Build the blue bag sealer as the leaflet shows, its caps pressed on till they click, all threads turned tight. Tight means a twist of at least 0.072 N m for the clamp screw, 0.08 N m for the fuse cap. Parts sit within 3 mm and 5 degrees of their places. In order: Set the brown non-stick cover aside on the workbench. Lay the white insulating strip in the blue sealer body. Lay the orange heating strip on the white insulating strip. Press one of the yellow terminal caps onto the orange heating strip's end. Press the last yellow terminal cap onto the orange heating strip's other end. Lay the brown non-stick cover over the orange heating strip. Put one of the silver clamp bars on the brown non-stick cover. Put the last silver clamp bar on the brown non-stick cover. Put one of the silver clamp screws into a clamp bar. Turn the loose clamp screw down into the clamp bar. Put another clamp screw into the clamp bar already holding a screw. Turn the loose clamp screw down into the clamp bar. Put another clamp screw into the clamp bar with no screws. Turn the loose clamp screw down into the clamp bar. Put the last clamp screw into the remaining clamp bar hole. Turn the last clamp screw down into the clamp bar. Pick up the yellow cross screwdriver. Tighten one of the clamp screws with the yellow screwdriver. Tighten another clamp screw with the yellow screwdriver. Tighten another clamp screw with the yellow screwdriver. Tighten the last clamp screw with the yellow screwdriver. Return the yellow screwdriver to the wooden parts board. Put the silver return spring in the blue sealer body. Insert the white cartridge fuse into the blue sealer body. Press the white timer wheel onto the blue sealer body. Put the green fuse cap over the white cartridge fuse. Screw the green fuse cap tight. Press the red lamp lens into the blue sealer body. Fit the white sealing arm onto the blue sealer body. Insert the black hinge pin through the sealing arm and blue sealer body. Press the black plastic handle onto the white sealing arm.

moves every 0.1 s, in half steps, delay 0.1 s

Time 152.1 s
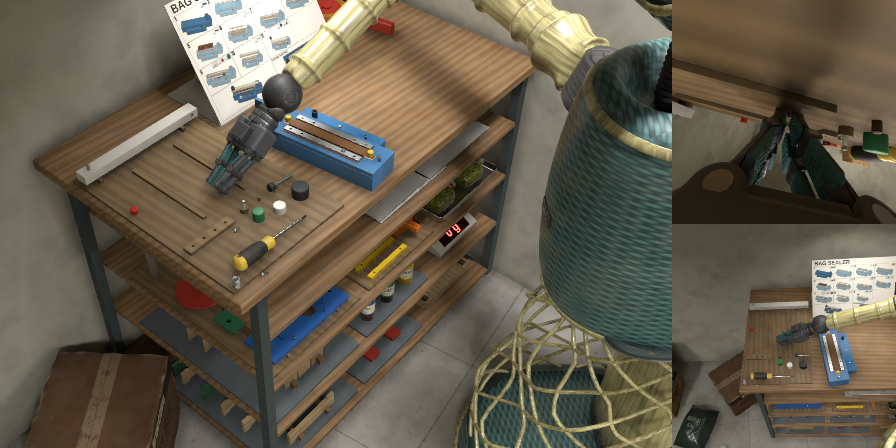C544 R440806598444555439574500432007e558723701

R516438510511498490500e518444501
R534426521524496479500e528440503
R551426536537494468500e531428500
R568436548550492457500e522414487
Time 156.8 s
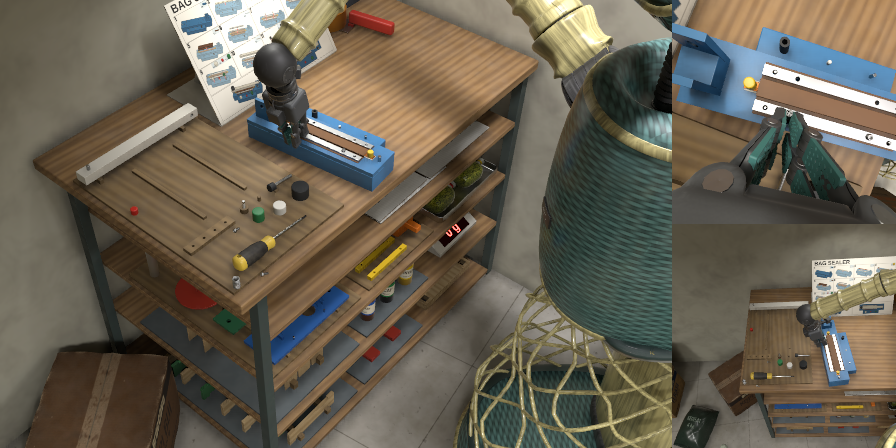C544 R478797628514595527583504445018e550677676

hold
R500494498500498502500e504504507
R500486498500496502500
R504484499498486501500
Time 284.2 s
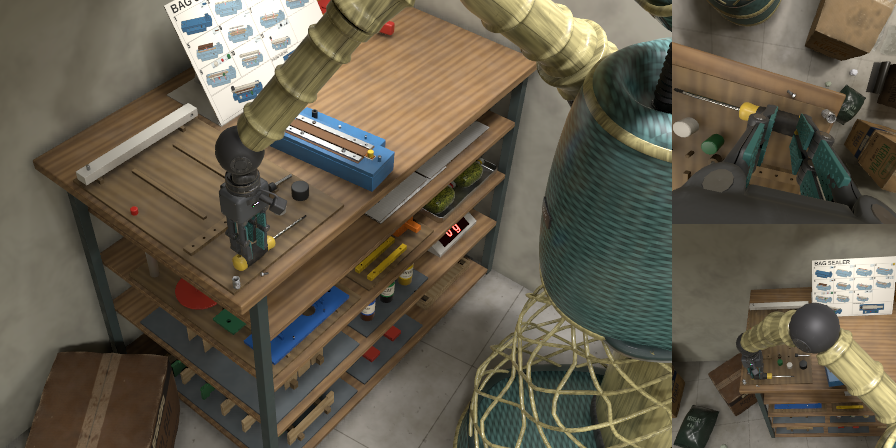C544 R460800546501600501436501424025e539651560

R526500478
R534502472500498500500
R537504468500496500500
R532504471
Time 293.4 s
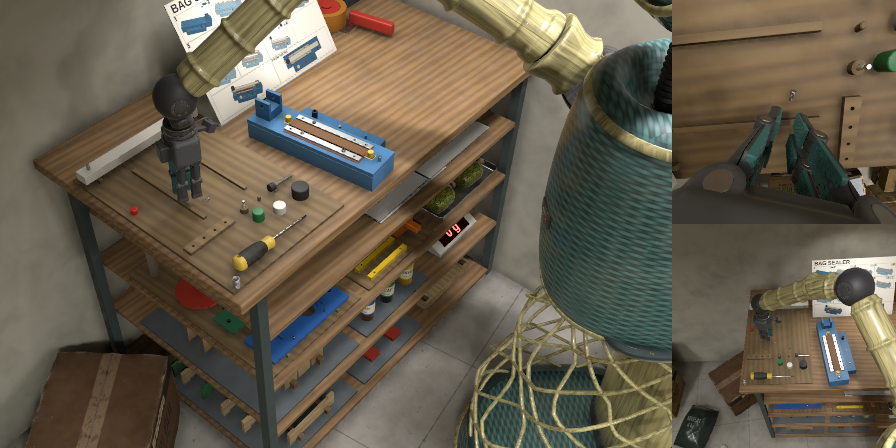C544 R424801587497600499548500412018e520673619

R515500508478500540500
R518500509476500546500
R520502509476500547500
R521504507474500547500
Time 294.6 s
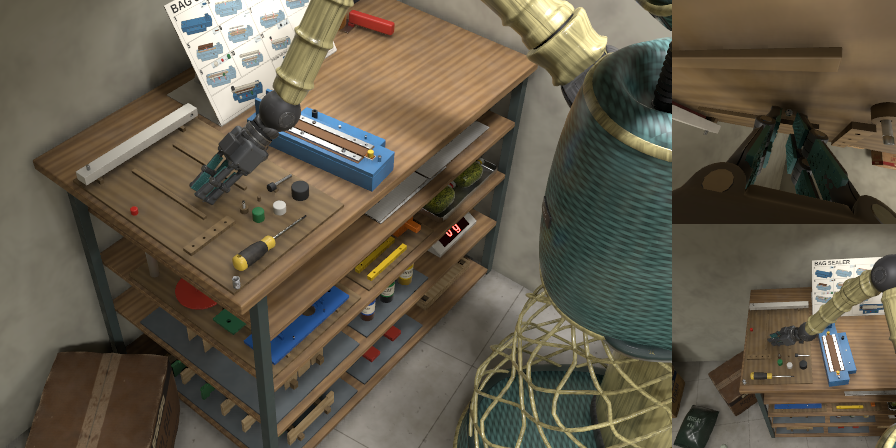C544 R433806591431562463548499412018e531669643

Re498504501
hold
hold
hold
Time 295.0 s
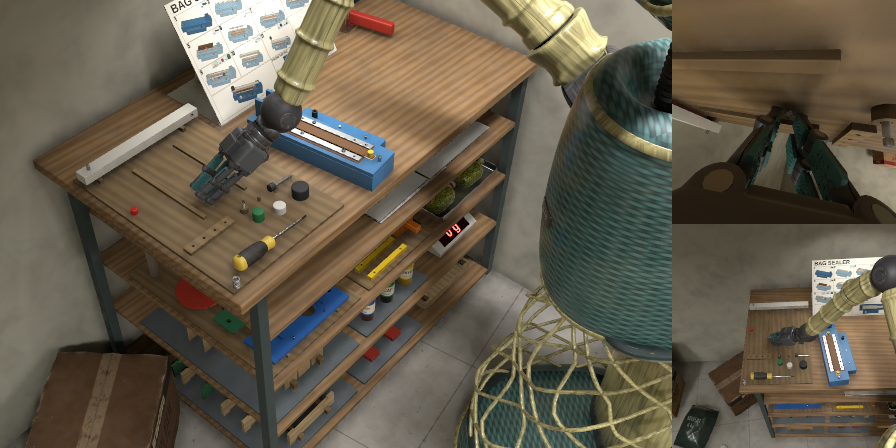C544 R433806591431562463547500412018e531669644

R500506500500500500491
R500506500500500500491
R500506498500500498492
hold
hold
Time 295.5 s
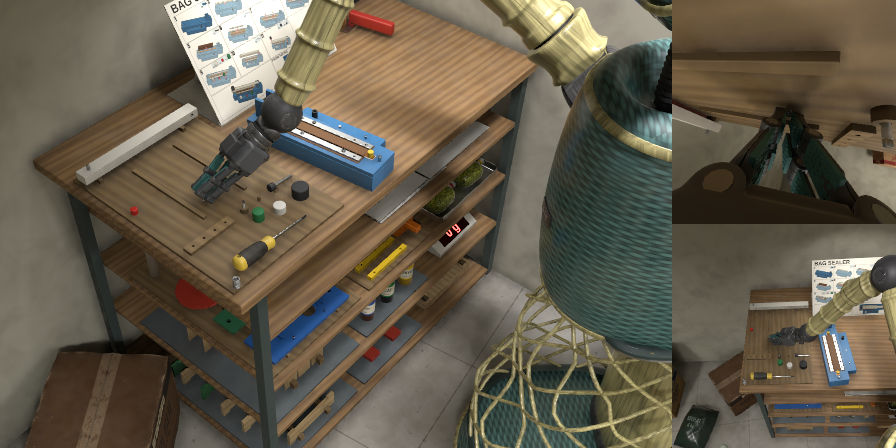C544 R433806591431562463547500412008e531670643

hold
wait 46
R500496500
R500482500
R505458503501506496500
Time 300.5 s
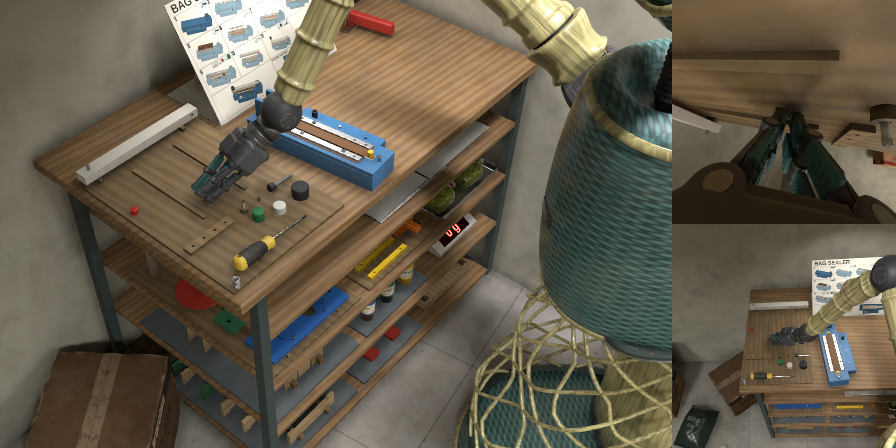C544 R433806591431562463547500412008e531669643

R515436508504514493500
R530428512505526487500
R543428517507538481500
R551440525506548477500e549398347
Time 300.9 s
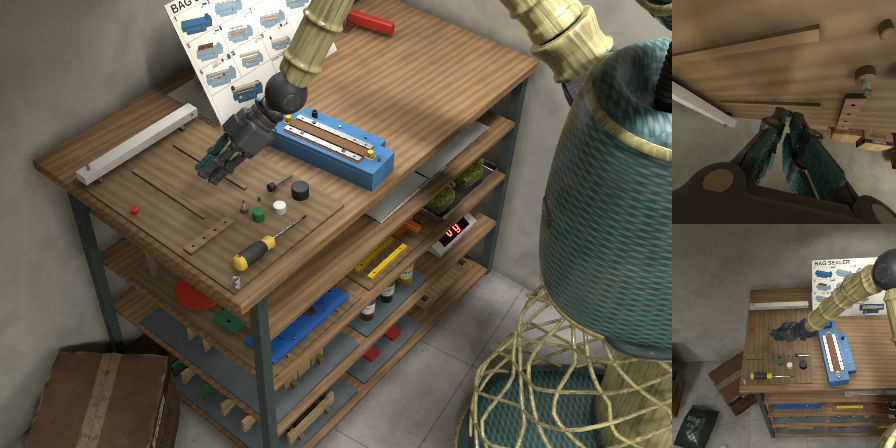C544 R437793593431568474535499406008e538656634

R556456531504552474500e547420349
R560470532503556474500e541438345
R566482533500560469500
R574492533496566466500
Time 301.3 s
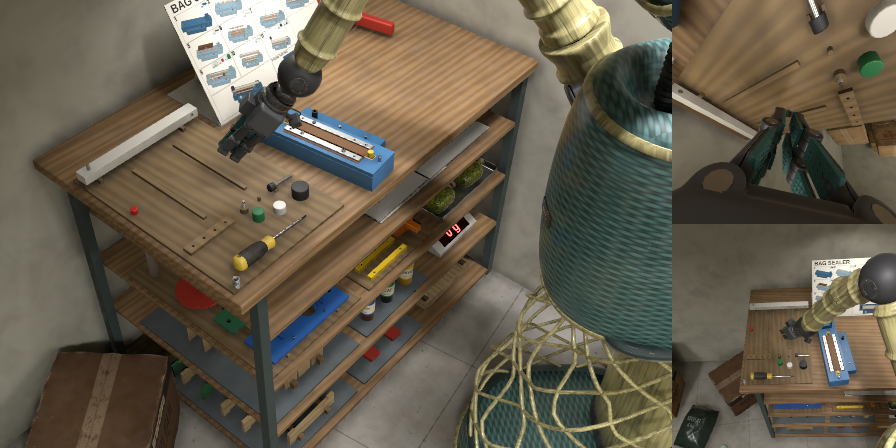C544 R449785600440580500497498400008e548638604

R577498536492572465500
R581500539488576466500
R585500540482576466500
R587500539477576469500
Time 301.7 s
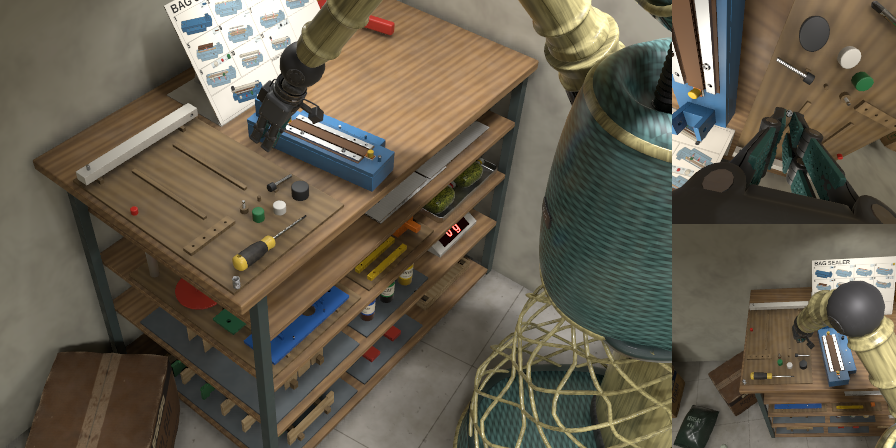C544 R466784609467593519446498416008e553635573

R585500538471578474500
R583502538470578478500
R583502538468576481500
R586502536464576487500e507484562
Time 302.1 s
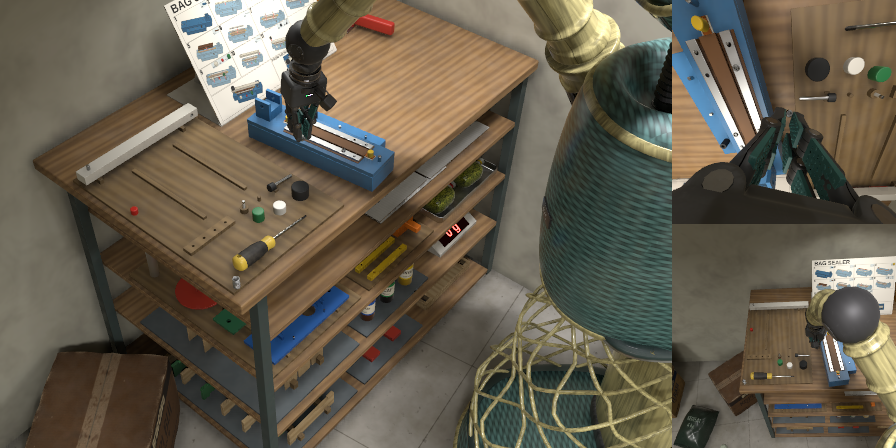C544 R486784618495600507407498464008e554635571

R586500536463576493500e517478581
R583498538461576498500e523474588
R577498536464574503500
R574500533467570508500
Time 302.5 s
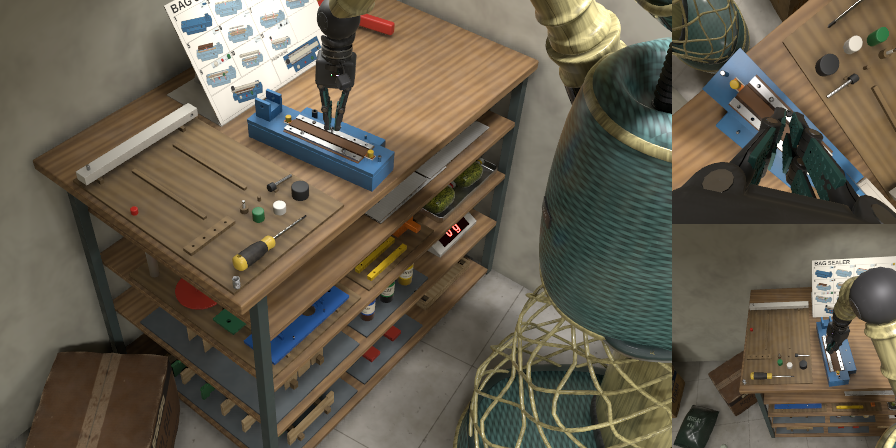C544 R502784626495599485401497514008e558631585

R565508529473560510500
R550518523479546509500
R530534514488528505500
R513546505495512503500
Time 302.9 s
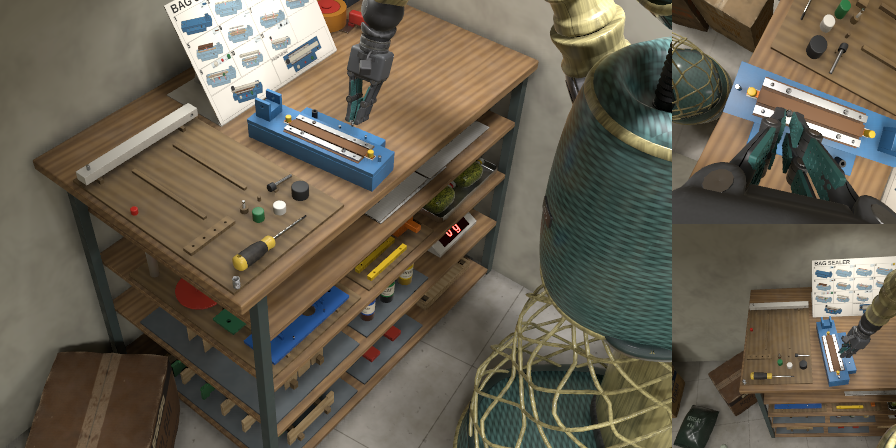C544 R514787632479594472415497552008e569625611

R504540501500504500500
R500520500
R500506498500500500500
hold
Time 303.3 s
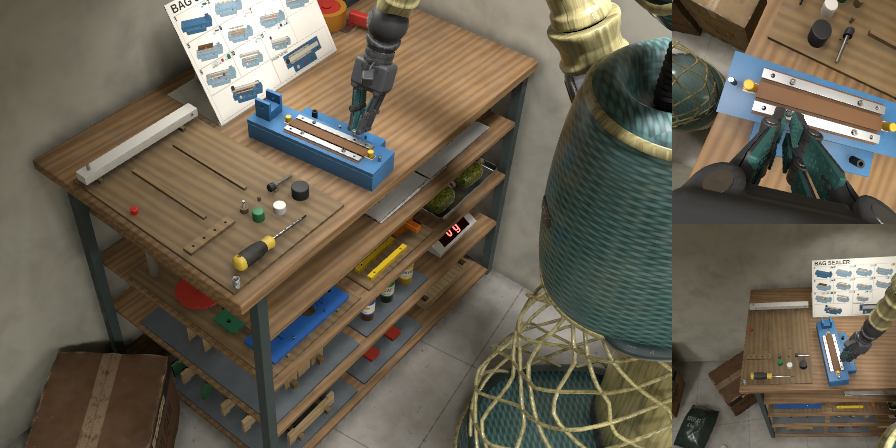C544 R515793632478593471417497555008e568629624

hold
hold
hold
hold
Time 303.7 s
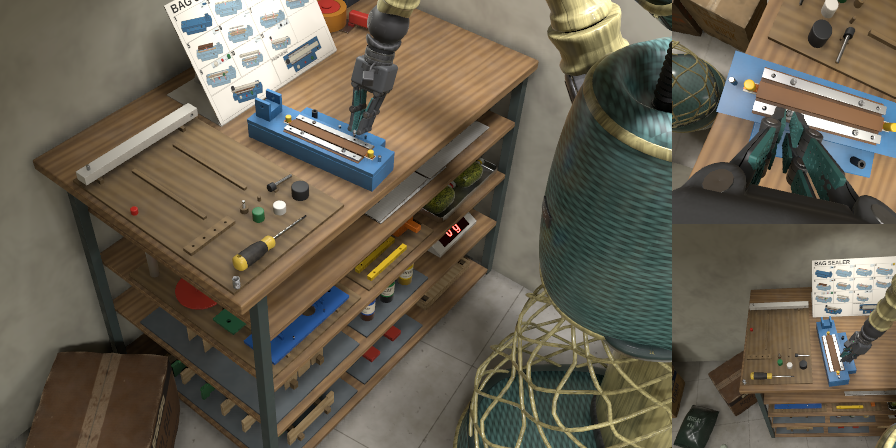C544 R515793632478593471417497555008e568629625

hold
R500504500
R500506498
R500508498
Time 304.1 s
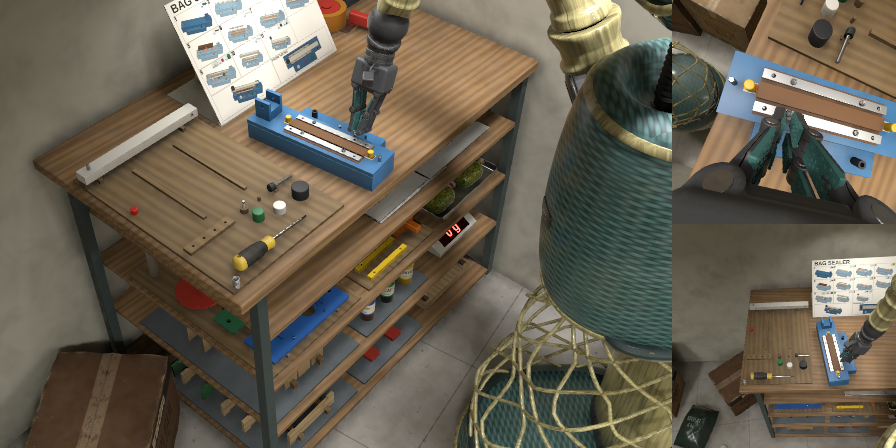C544 R515794632478593471417497555008e568629625

R500508498
R500508498
R500506500
R500506500
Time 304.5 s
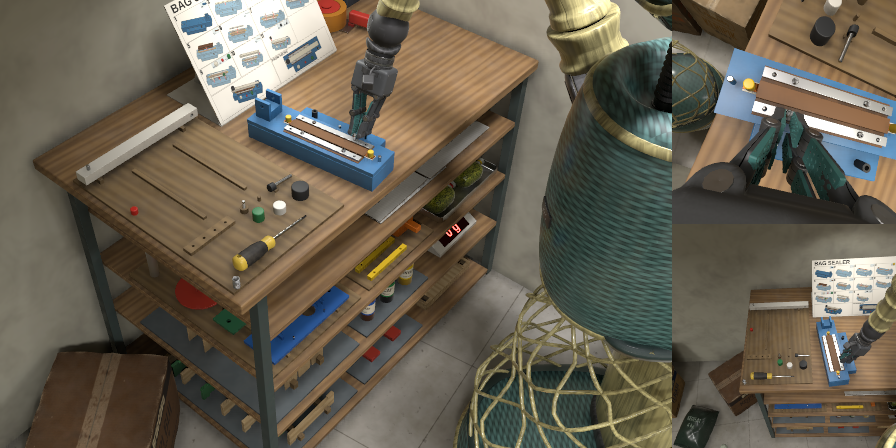C544 R515796632478593471417497555008e567630627

R500504500
hold
hold
hold
hold
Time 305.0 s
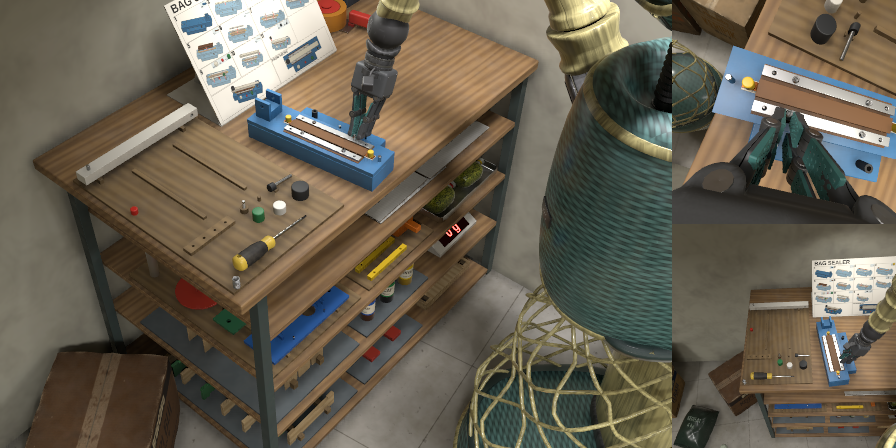C544 R515797632478593471417497555008e566631628

R500500498
R500502498
R500502498
R500502498
R500502498
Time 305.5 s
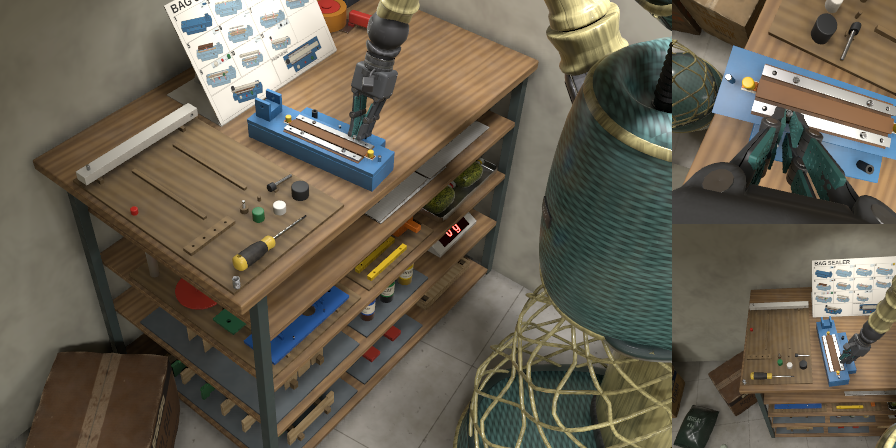C544 R515797632478593471417497555008e566631629

hold
R500500500500500500495
R500498500
hold
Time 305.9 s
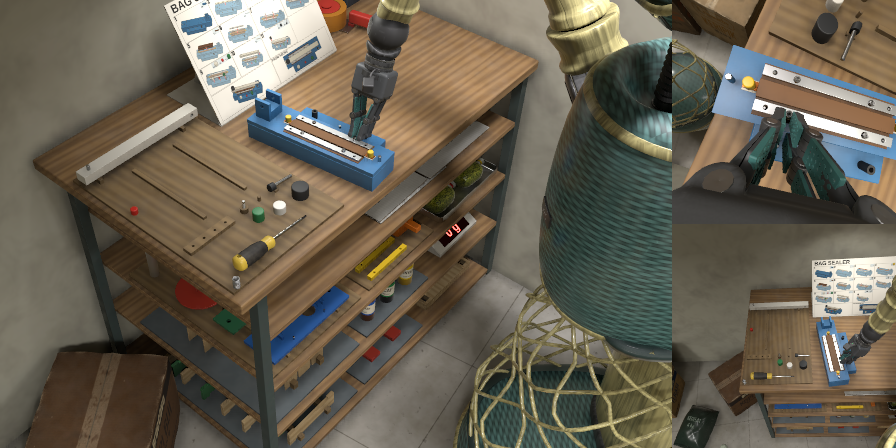C544 R515797632478593471417497555008e566631629

hold
hold
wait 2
R500500498500500500510
R500500498500500500507
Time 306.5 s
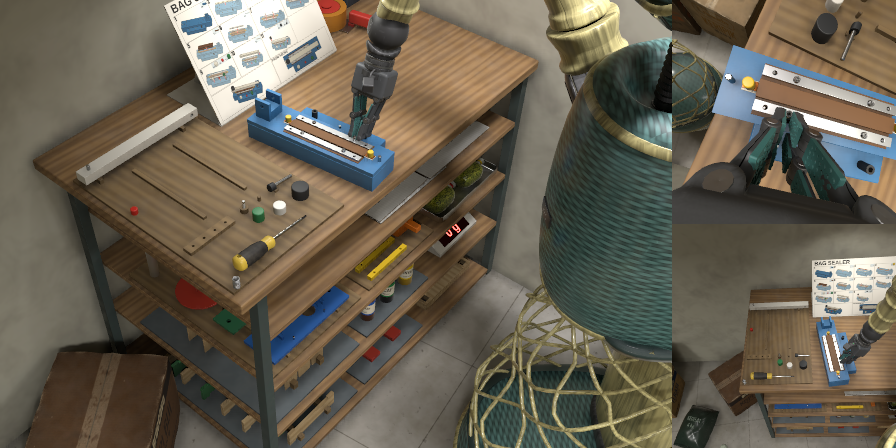C544 R515797632478593471417497555008e566631629

hold
hold
R500494500500498500500
R500486500500496500500
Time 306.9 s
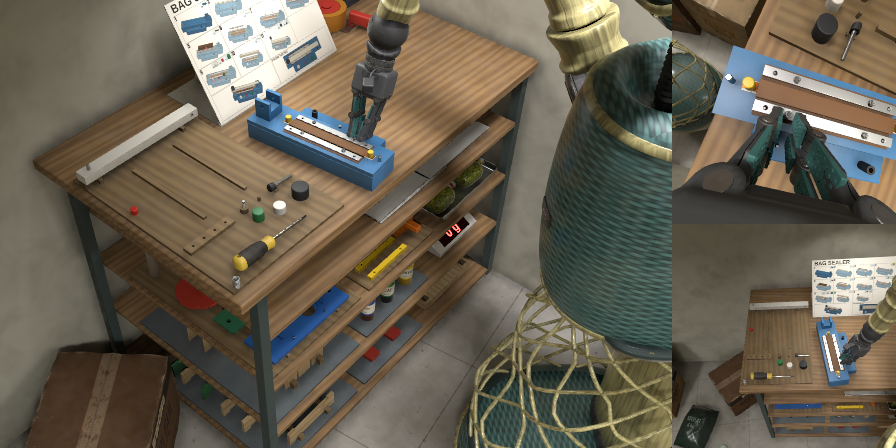C544 R515797632478593471417497555015e566631629

R498484500502486500500
R496488501502468499500
R493494502505448497500e469508459
R489498501505430497500
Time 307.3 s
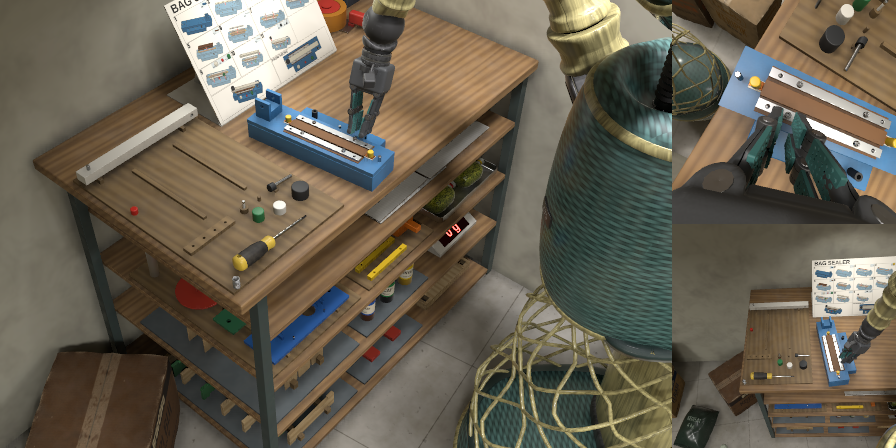C544 R514794632484594469408497540015e565630624

R490498498507418498500e461516467
R490498498506412500500e463514468
R488498497506412500500
R487498495508410502500
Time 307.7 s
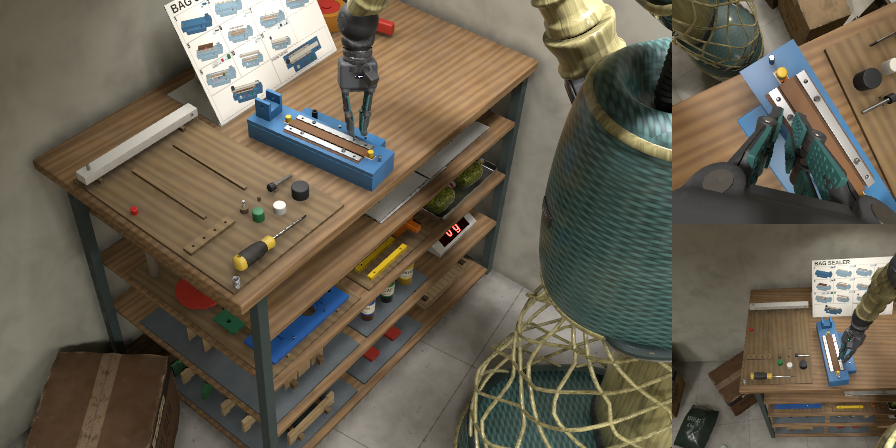C544 R512794632507595471404498472015e556634615

R489498493507410504500
R492498490505410503500
R494498490505412505500
R494498490505412505500
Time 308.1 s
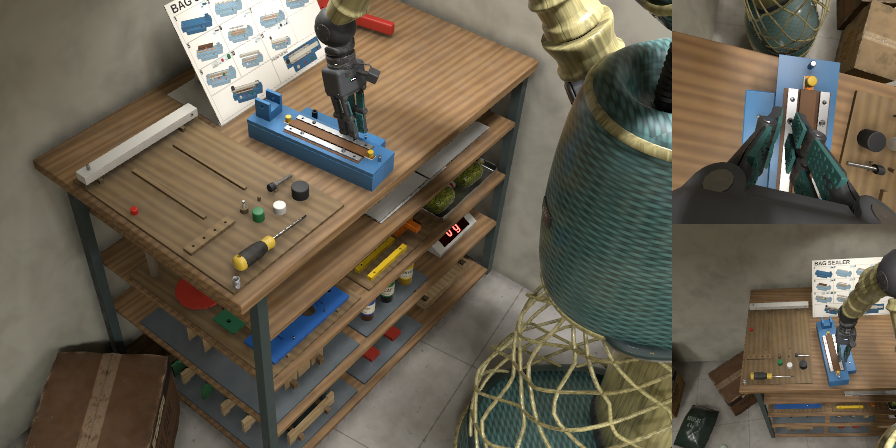C544 R510794631519597482436498423015e554634612

R495496488504410507500
R497496487502410507500
R499498487502410509500
R503500488500412508500
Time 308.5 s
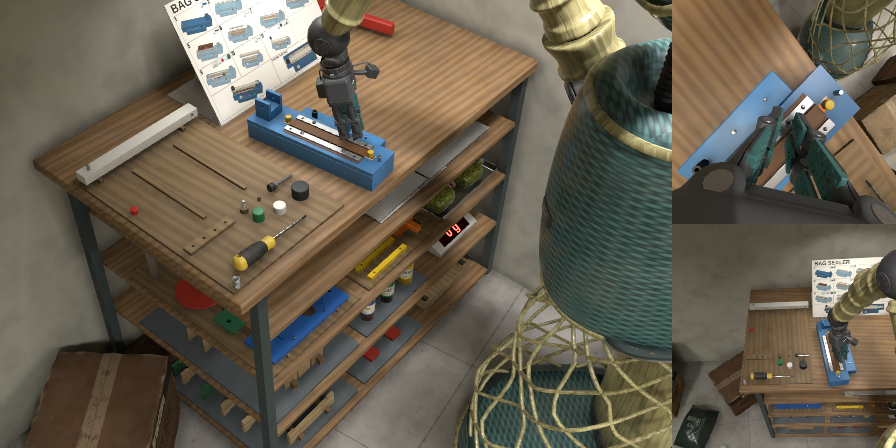C544 R509793628520598500507499400015e556633610

R505498489498412508500
R502496490498410508500
R504498491496410507500
R506498491495410505500
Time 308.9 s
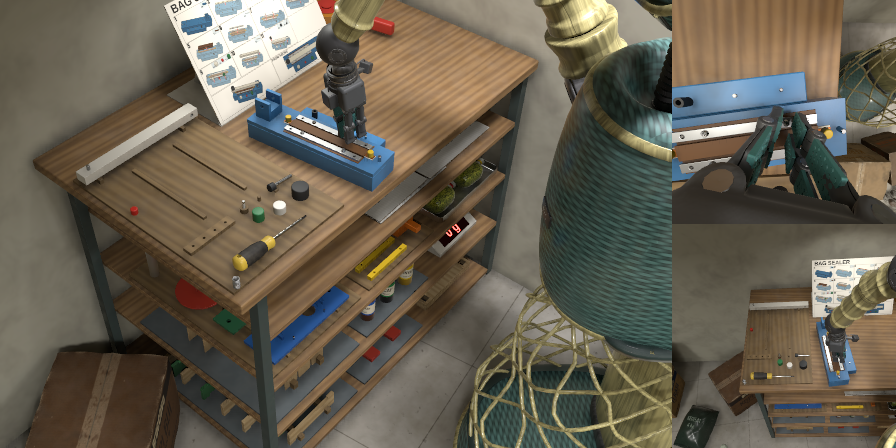C544 R510793626512599509568499427015e561630615

R508498494495412505500
R509498496493412504500
R509498496493410502500
R509498498493410502500
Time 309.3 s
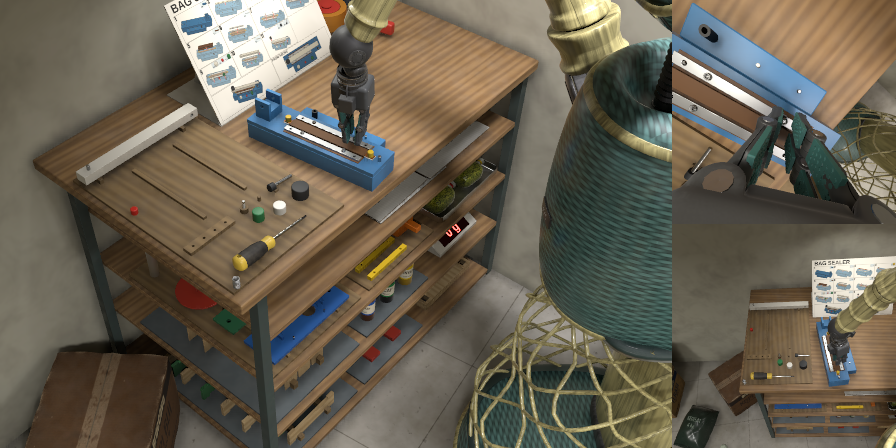C544 R511792625504600509597499477015e566630625

R508500500492412500500
R506498501492412500500
R506498501492410498500
R507498504493410496500e537544606
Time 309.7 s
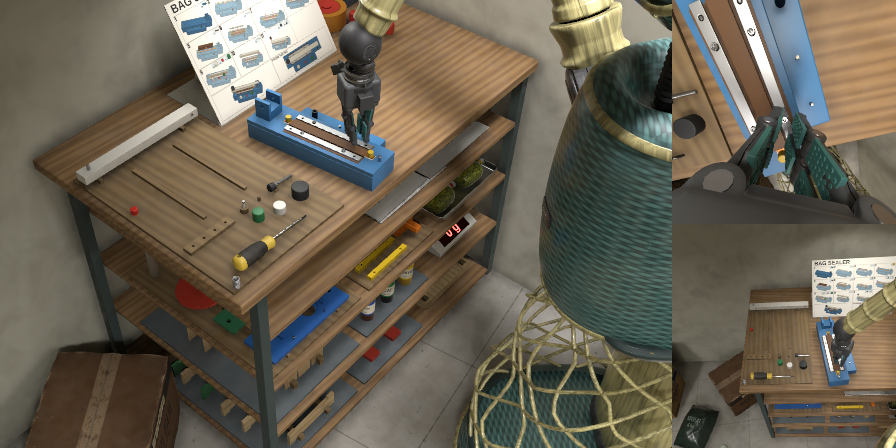C544 R513792626499600504587499550015e576635651

R505498503493410496500e534552603
R503500503495410495500
R501500504495416495500
R501500504497426495500
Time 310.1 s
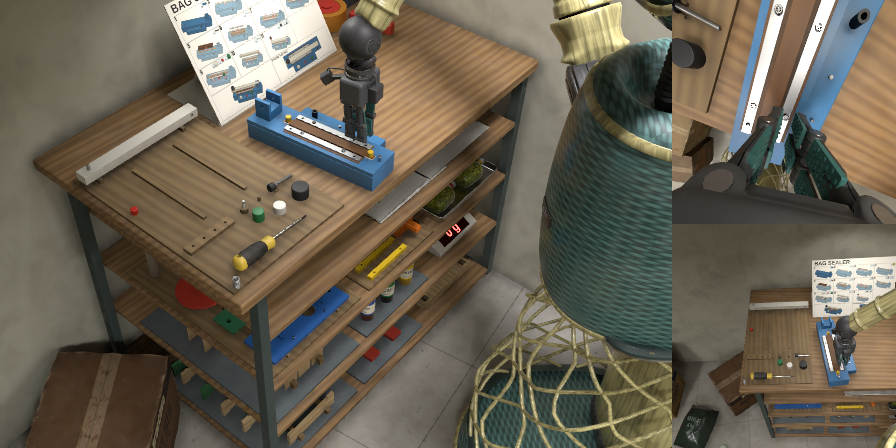C544 R513792627502600500538499592015e582647672

R501502502499442496500
R500506500499462496500
R498506500500480498500
R500504500500492500500
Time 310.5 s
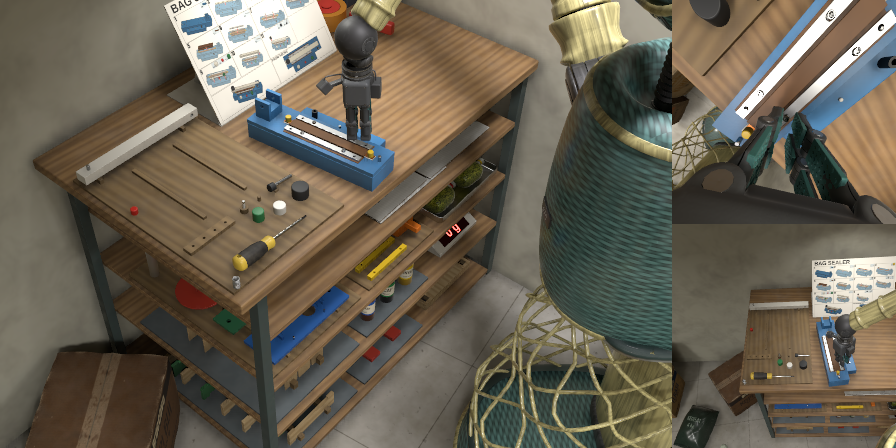C544 R513793627505600501509499600015e582652678

hold
hold
hold
hold
R500502500
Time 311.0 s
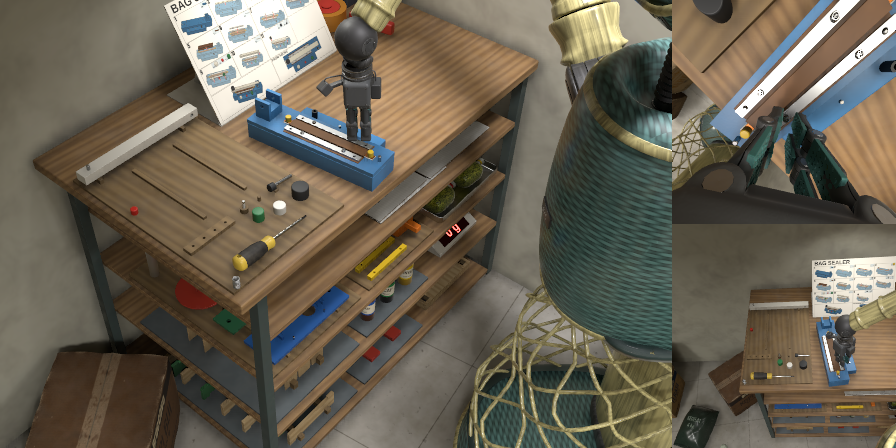C544 R513793627505600501507499600015e582652678

R500506498
R500508498
R500506500500500500485
R500502500
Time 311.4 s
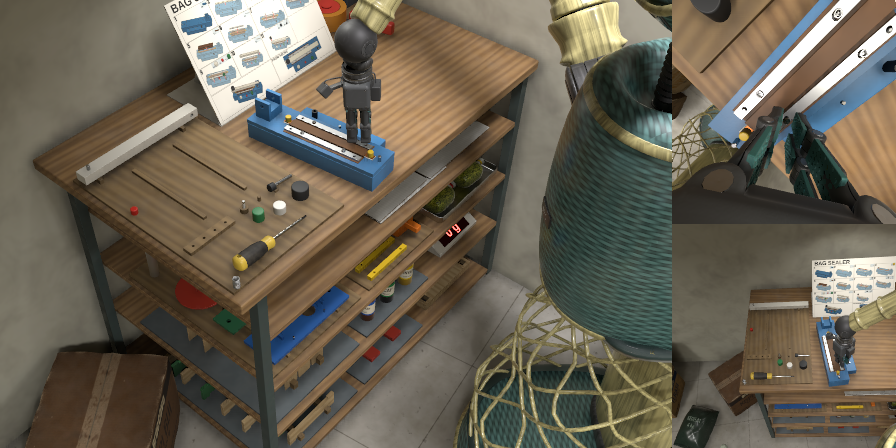C544 R513794627505600501507499600015e581653678

hold
hold
R500500498500502500500
R500502498500512500500
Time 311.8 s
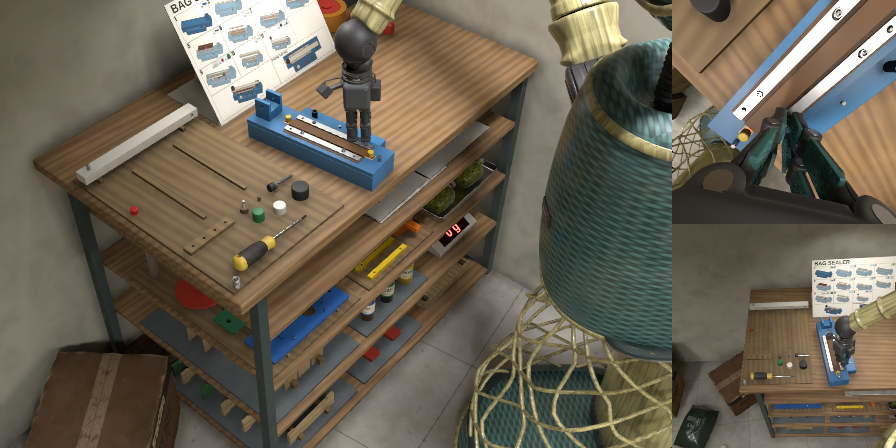C544 R513794627505600501507499600007e581653678

R499502498500526500500e494494490
R499504496500550498500
R498504493500574500500
R496506493500594500500
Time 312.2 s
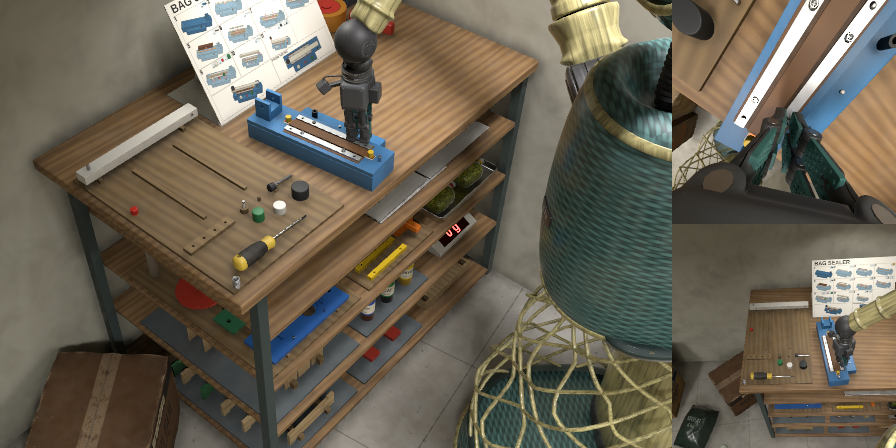C544 R513794627504600499541500591007e580649673

R496506493500608498500
R493506494500614498500
R493508494500616498500
R493508496502616500500
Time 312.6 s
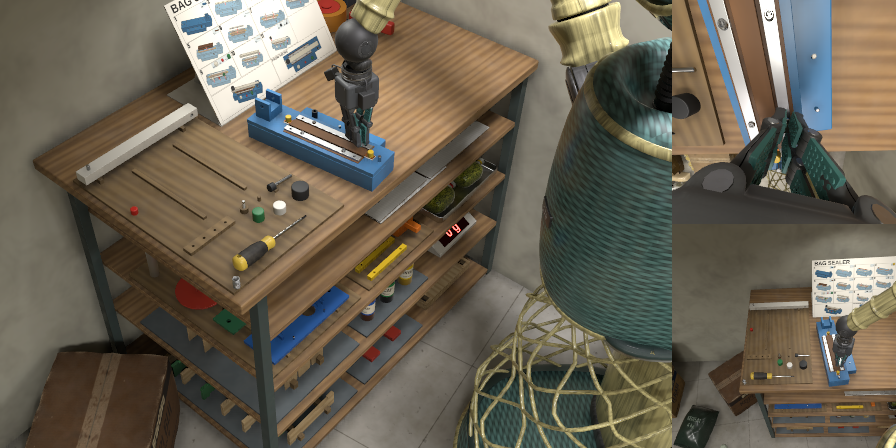C544 R512795626502600496591500543007e576641661

R492508498502616499500
R492508500500616498500
R491508502500616500500
R493508504500614500500
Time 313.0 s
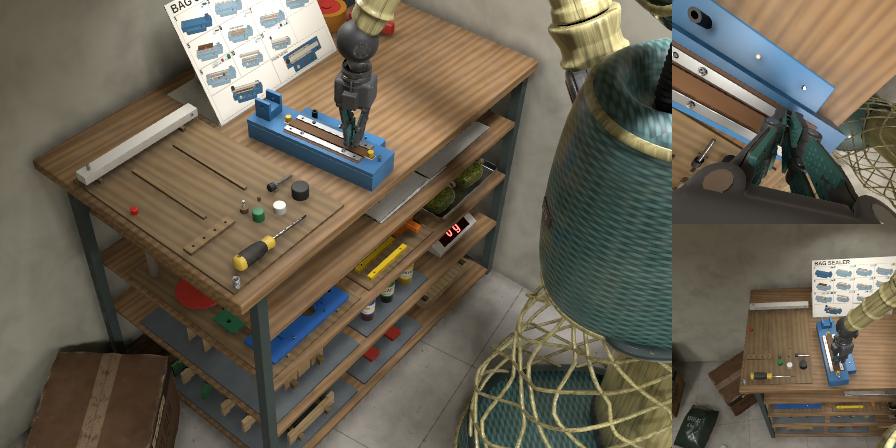C544 R510795625498600496592500460007e571633640

R495508505500614500500
R497508505500616498500
R496508507500616498500
R499508506500616498500
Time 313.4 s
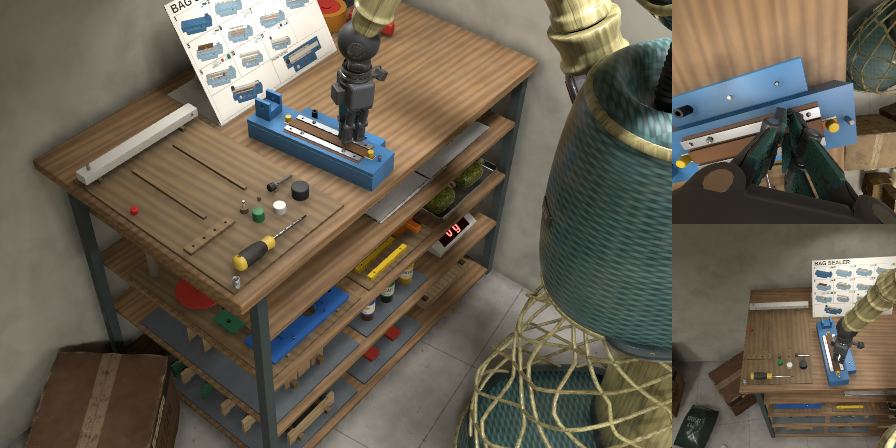C544 R509795627496600499521500402007e564629618

R500508506502616500500
R502508507502616500500
R505508505500616498500
R505508505500616498500
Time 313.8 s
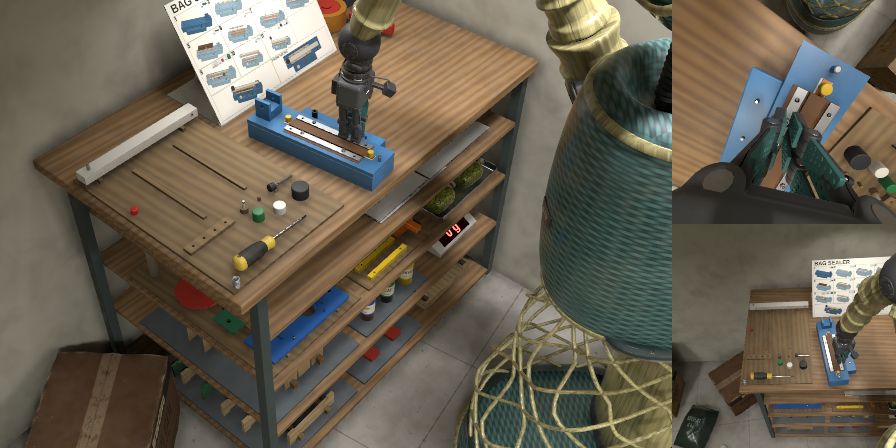C544 R510795628496600502449500414007e560629605

R507506504502616499500
R508506502502614499500
R508504500502612499500
R507502498502604499500
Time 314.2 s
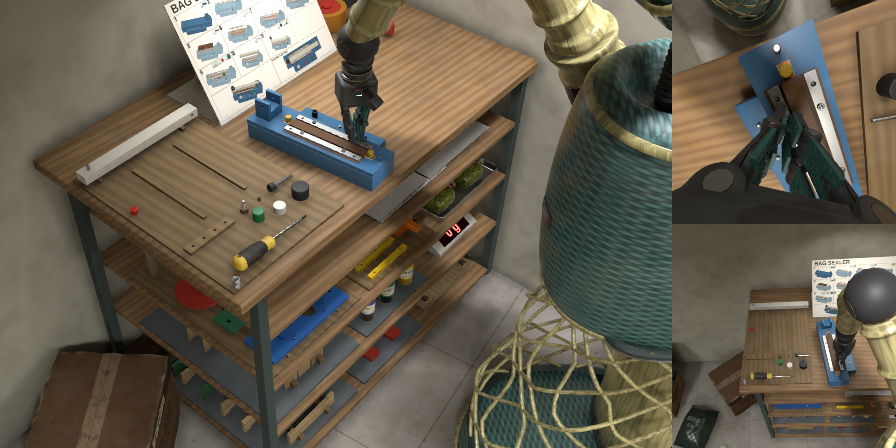C544 R512795629500600505400501491007e553634579

R507500498500588498500
R505498497500562500500
R502496499500538500500e492514467
R500496498500520500500e500506485
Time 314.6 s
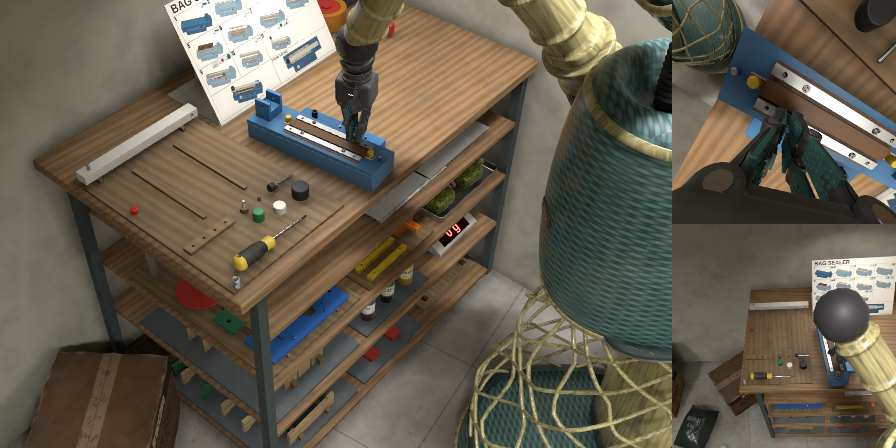C544 R513795629503600505407501537007e549639568

hold
hold
hold
R500496498500500500510
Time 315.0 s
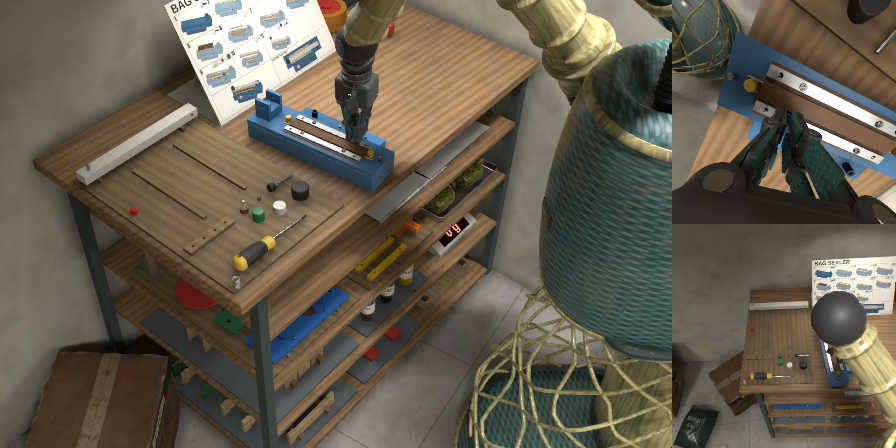C544 R513795629503600505409501542007e549640566

R500496498500500500508
hold
hold
R500500502500492500500
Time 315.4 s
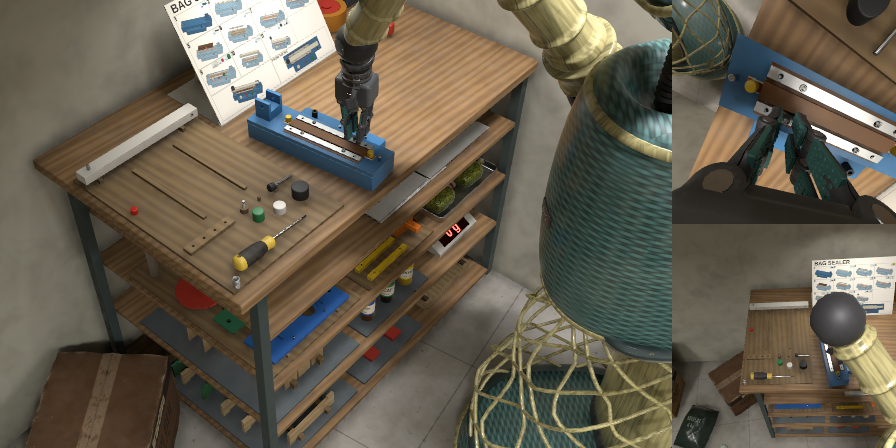C544 R513795628503600505409501542015e549640565

R498500501500482500500
R498498500500462500500
R496500501500438500500
R496500501500416500500
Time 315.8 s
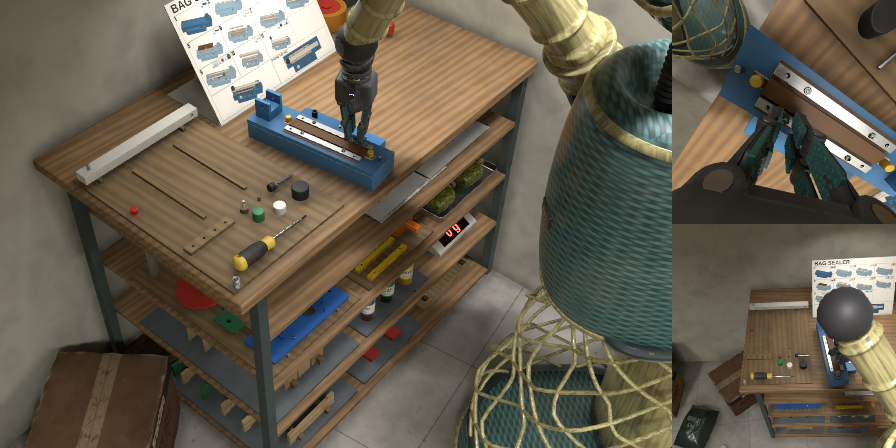C544 R512795629502600505401501515015e552637573

R494500500500398500500
R492500498500388500500
R491500496500386500500
R493500494498388500500
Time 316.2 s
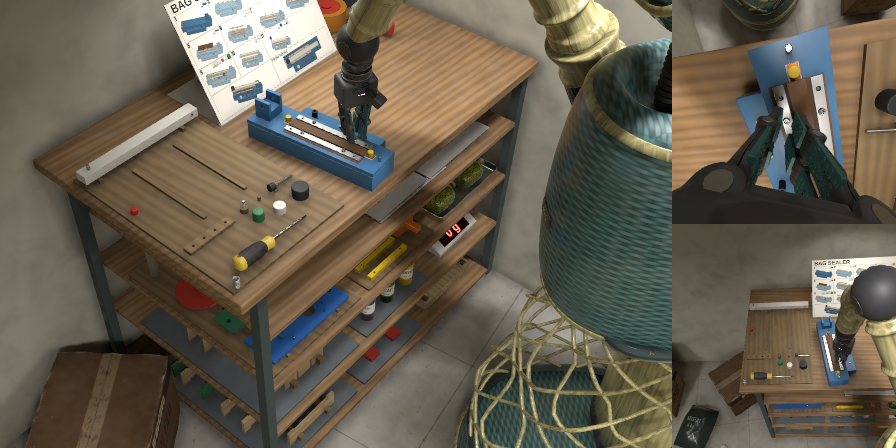C544 R510795629498600505420501439015e557631593

R494500492498388501500
R498500493500386502500
R498500493500386500500
R501500490500388500500
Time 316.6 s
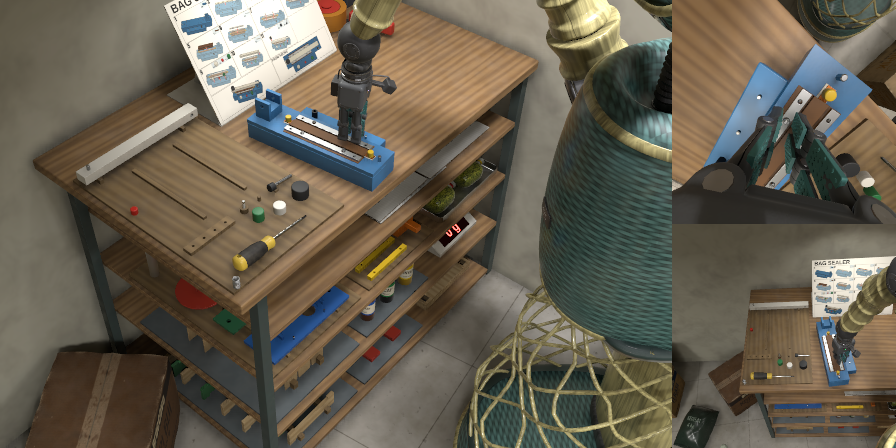C544 R509795627495600501483500402015e562629608

R502500490500388500500
R504500493500388500500
R504500493500386500500
R506502493500386500500
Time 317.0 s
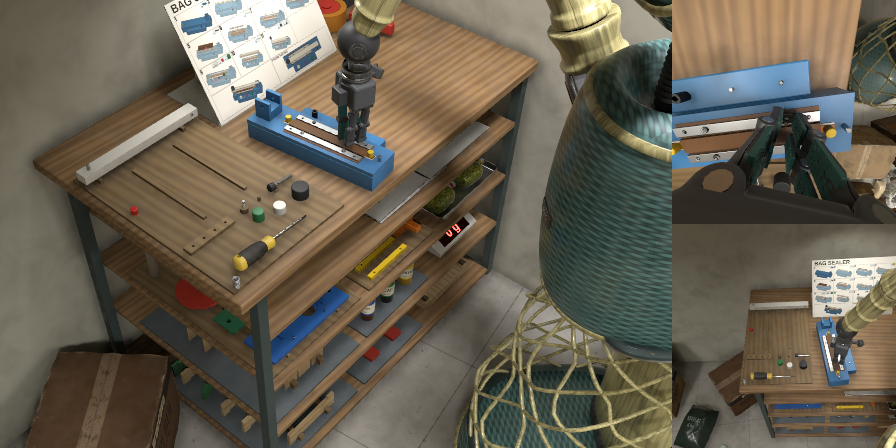C544 R510795626496600498562500421015e567630626

R507500496498388500500
R509500498498388500500
R508500500500388500500e524534591
R508502500500386500500e522538586
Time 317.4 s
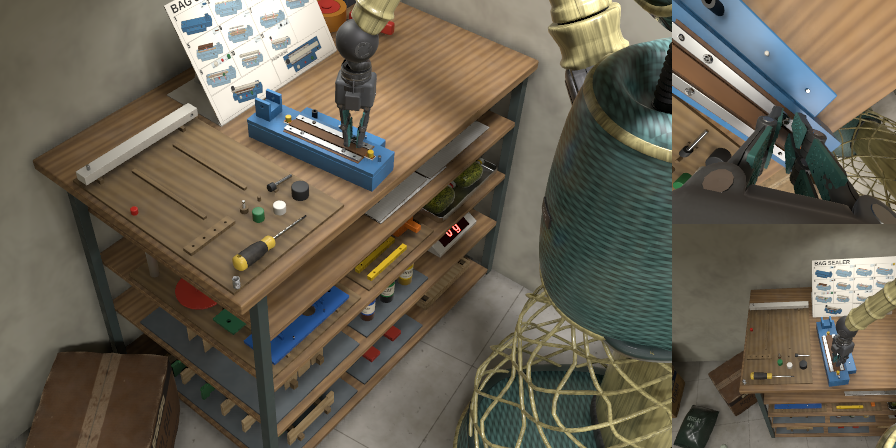C544 R511795626501600496600500505015e574637651

R508500500500386500500
R508500502500388500500
R507500506498388500500
R505502505498394500500
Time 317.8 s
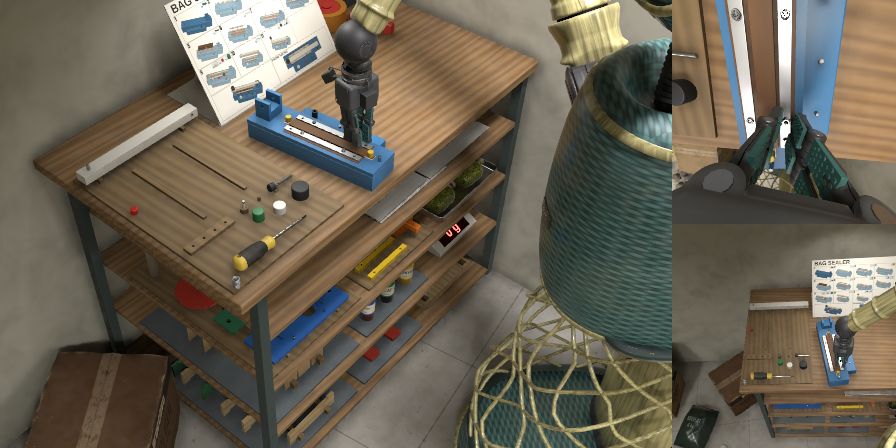C544 R513795626504600498570499571015e578644665

R503502505500404500500
R503500503500426500500
R502500500500452500500
R500500500500474500500
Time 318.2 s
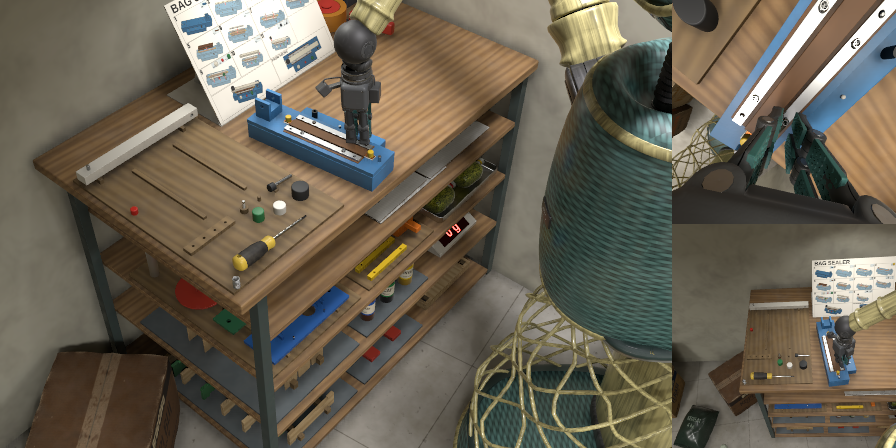C544 R513795627505600500512499599015e581655680

R500500500500490500500
R500500498500498500500
hold
hold
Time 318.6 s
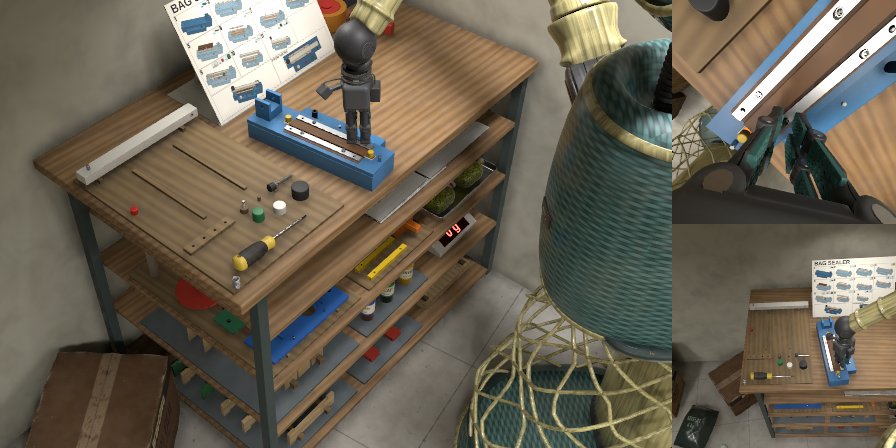C544 R513795627505600501507499600015e581655680

hold
R500498500500500500485
hold
hold
hold
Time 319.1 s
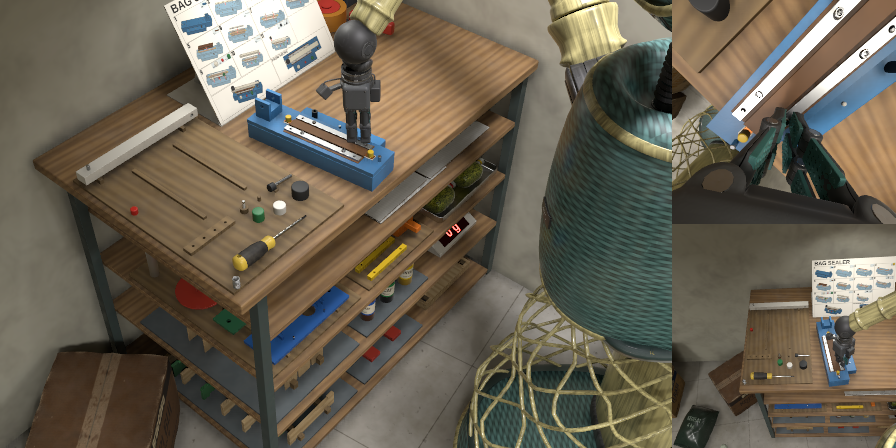C544 R513795628505600501507499600008e581655680

R500500500500502500500
R500500498500512500500
R500500498500526500500
R499500496500550500500
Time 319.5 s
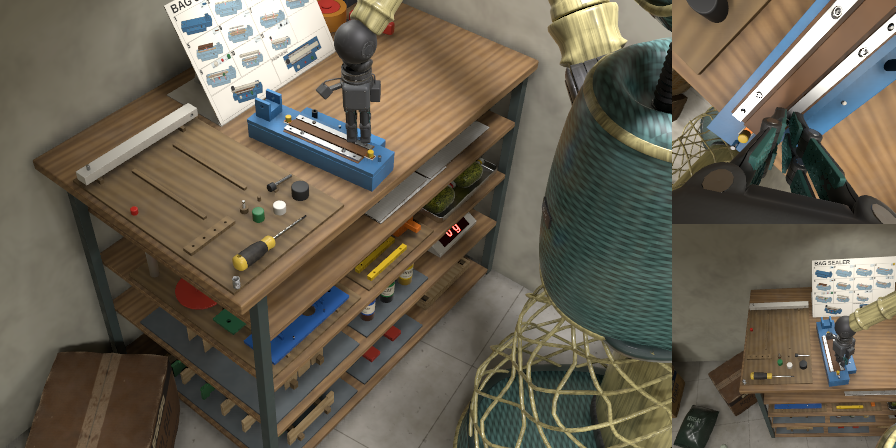C544 R513795627505600500511499599007e581655680

R500500494500574500500e489470462
R498500493500594500500
R496500493500606498500
R493500494500612498500
